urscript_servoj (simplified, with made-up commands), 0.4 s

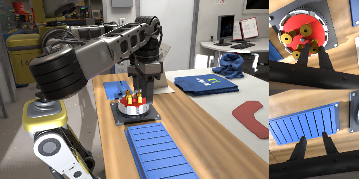R joints 80 102 -64 132 103 -100 43, 260 -384 202, 1 0 -100, 19 98 1, 40. L joints 91 -2 -94 89 -89 86 -135, 360 -95 108, 0 0 -100, 72 69 0, 23. Torso joints 433. Base. Camera -13 -915 468, 37 85 -37, 91 -41 -2
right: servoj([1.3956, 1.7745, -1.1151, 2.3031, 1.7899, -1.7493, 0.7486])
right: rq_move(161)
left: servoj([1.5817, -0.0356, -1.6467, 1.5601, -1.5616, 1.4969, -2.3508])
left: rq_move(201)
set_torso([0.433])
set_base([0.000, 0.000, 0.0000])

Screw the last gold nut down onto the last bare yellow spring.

right: servoj([1.3962, 1.7746, -1.1141, 2.3036, 1.7909, -1.7505, 0.7493])
left: servoj([1.5805, -0.0342, -1.6504, 1.5641, -1.5617, 1.4956, -1.4468])
left: rq_move(166)
